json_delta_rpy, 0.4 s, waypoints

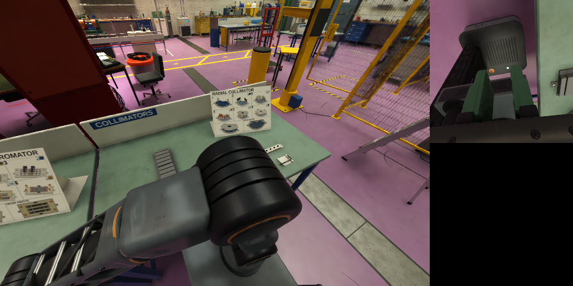R 133 369 187, 0 0 -100, 100 -3 0, 24. Base. Camera 14 130 674, 63 -32 -71, -45 -89 0

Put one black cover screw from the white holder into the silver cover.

{"arm": {"position": {"x": 0.1, "y": -0.4, "z": 0.0}}, "base": {"forward": -47.1, "left": 3.1, "turn_left": -7.9}}
